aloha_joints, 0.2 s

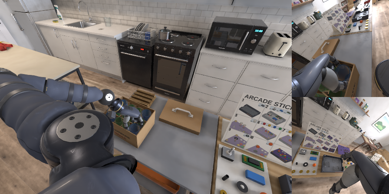R joints 108 57 -68 122 -95 100 -118, 451 -217 1270, 0 0 -100, 100 0 0, 96, tips 15 -12 123, 21 106 124, 4 106 125, -13 107 122, -28 104 102. L joints 79 119 -115 125 109 -29 -35, 268 406 925, -8 -19 -98, -93 37 0, 33, tips 15 -13 124, 15 -78 125, 6 -45 63, -10 -42 56, -22 -42 51. Torso joints 757. Base. Head 54 42. Camera 99 68 1475, 43 60 -67, 81 -58 0
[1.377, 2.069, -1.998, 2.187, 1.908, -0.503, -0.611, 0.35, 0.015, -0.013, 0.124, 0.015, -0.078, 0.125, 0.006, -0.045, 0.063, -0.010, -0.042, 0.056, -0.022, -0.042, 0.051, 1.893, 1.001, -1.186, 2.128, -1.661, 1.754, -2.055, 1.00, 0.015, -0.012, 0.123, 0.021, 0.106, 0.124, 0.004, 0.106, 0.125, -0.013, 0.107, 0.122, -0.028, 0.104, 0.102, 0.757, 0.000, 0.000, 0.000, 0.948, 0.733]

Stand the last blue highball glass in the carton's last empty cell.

[1.376, 2.065, -2.007, 2.184, 1.905, -0.491, -0.614, 0.19, 0.016, -0.031, 0.122, 0.017, -0.061, 0.123, 0.007, -0.045, 0.063, -0.010, -0.042, 0.056, -0.021, -0.041, 0.052, 1.893, 1.002, -1.186, 2.129, -1.660, 1.754, -2.055, 1.00, 0.015, -0.012, 0.123, 0.021, 0.106, 0.124, 0.004, 0.106, 0.125, -0.013, 0.107, 0.122, -0.028, 0.104, 0.102, 0.757, 0.000, 0.000, 0.000, 0.946, 0.733]
